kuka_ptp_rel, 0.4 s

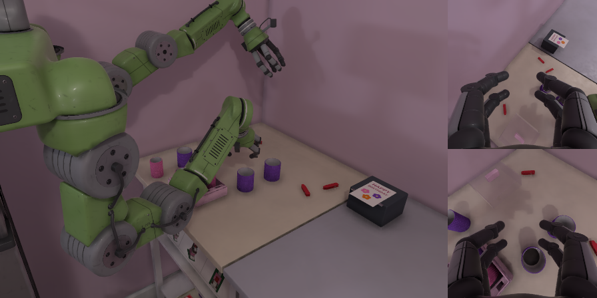R joints -19 -6 74 56 50 -105 102, 599 55 118, 45 46 -77, 71 -71 -1, 57, tips 18 -37 147, 18 37 147, -18 36 146, -18 -36 146. L joints 5 87 15 15 71 -114 76, 789 118 345, 37 -53 -76, -82 -57 0, 45, tips 18 31 146, 18 -31 147, -18 -31 146, -18 31 146. Torso joints 569. Base. Camera -31 -724 654, 51 72 -47, 81 -58 1

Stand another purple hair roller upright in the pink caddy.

R: PTP_REL {A1 6.45, A2 18.41, A3 -11.21, A4 -13.46, A5 1.43, A6 5.61, A7 -9.93}
R: GRIP(57.7)
L: PTP_REL {A1 0.01, A2 -0.30, A3 0.49, A4 0.00, A5 0.11, A6 -0.19, A7 0.18}
